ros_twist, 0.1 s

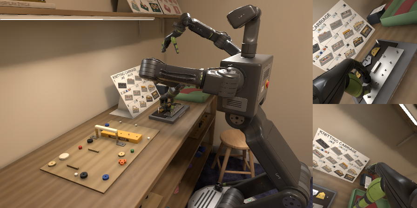R 562 -177 385, 0 0 -100, 100 0 0, 96, tips 15 -12 123, 21 106 124, 4 106 125, -13 107 122, -28 104 102. L 447 12 53, -2 0 -100, -96 28 2, 31, tips 15 -24 124, 24 -70 125, 6 -70 126, -10 -41 63, -22 -40 57. Base. Camera -219 1031 574, 56 -74 -37, -80 -59 -1

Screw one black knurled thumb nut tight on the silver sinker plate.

right_twist: {linear: {x: 0.001, y: -0.006, z: -0.001}, angular: {x: 0.00, y: 0.00, z: 0.00}}
right_gripper: {position: 0.096}
right_thumb: {thumb_x: 0.000, thumb_y: 0.000, thumb_z: 0.000}
right_index: {index_x: 0.000, index_y: 0.000, index_z: 0.000}
right_middle: {middle_x: 0.000, middle_y: 0.000, middle_z: 0.000}
right_ring: {ring_x: 0.000, ring_y: 0.000, ring_z: 0.000}
right_little: {little_x: 0.000, little_y: 0.000, little_z: 0.000}
left_twist: {linear: {x: 0.005, y: -0.006, z: 0.001}, angular: {x: 0.02, y: -0.02, z: 2.07}}
left_gripper: {position: 0.031}
left_thumb: {thumb_x: 0.000, thumb_y: 0.000, thumb_z: 0.000}
left_index: {index_x: 0.000, index_y: 0.000, index_z: 0.000}
left_middle: {middle_x: 0.000, middle_y: 0.000, middle_z: 0.000}
left_ring: {ring_x: 0.000, ring_y: 0.000, ring_z: 0.000}
left_little: {little_x: 0.000, little_y: 0.000, little_z: 0.000}
cmd_vel: {linear: {x: 0.000, y: 0.000}, angular: {z: 0.00}}
